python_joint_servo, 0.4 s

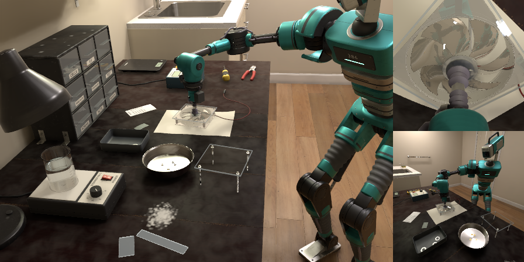R joints 98 65 -67 78 -100 89 -85, 483 -369 28, 0 0 -100, -100 -10 0, 0. Torso joints 323. Camera 1144 659 625, -47 -74 -48, -82 56 -5
arm.servo_j([1.705, 1.133, -1.169, 1.358, -1.742, 1.547, -1.476])
arm.gripper.move(0.000)
torso.move(0.323)

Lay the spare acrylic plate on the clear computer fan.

arm.gripper.move(0.040)
